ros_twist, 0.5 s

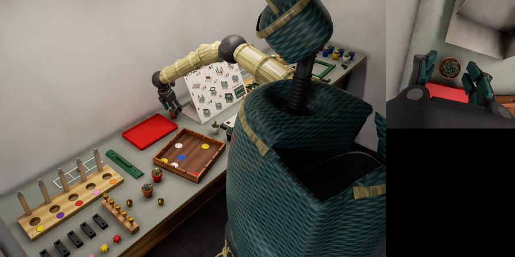R 958 -32 64, 10 -32 -94, -95 -33 1, 68. Base. Camera -468 555 1134, 70 -35 -62, -45 -89 0

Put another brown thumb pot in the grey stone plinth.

twist: {linear: {x: 0.000, y: 0.000, z: -0.027}, angular: {x: 0.01, y: 0.00, z: 0.00}}
gripper: {position: 0.068}
cmd_vel: {linear: {x: 0.000, y: 0.000}, angular: {z: 0.000}}
